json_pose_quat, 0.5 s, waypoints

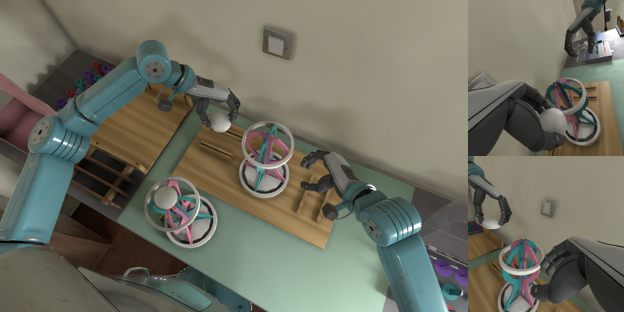R 482 -240 328, 1 55 -83, 98 15 11, 34, tips 15 22 125, 21 71 125, 4 71 125. L 559 6 348, -18 -13 -97, -55 84 -1, 47, tips 15 -15 124, 21 -76 125, 4 -76 126. Base. Camera 225 -183 936, 38 19 -91, 32 -95 -7
{"right": {"position": [0.482, -0.240, 0.328], "rotation": [0.180, -0.611, -0.737, -0.226], "gripper": 0.034, "thumb": [0.015, 0.022, 0.125], "index": [0.021, 0.071, 0.125], "middle": [0.004, 0.071, 0.125]}, "left": {"position": [0.559, 0.006, 0.348], "rotation": [0.106, 0.285, -0.952, 0.039], "gripper": 0.047, "thumb": [0.015, -0.015, 0.124], "index": [0.021, -0.076, 0.125], "middle": [0.004, -0.076, 0.126]}, "base": [0.000, 0.000, 0.000]}

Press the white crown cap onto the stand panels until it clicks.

{"right": {"position": [0.466, -0.305, 0.347], "rotation": [0.296, -0.628, -0.660, -0.288], "thumb": [0.015, 0.022, 0.124], "middle": [0.004, 0.072, 0.125]}, "left": {"position": [0.568, -0.097, 0.345], "rotation": [0.110, 0.305, -0.945, 0.047], "gripper": 0.032, "thumb": [0.018, -0.053, 0.113], "index": [0.020, -0.050, 0.118], "middle": [0.005, -0.061, 0.121]}}
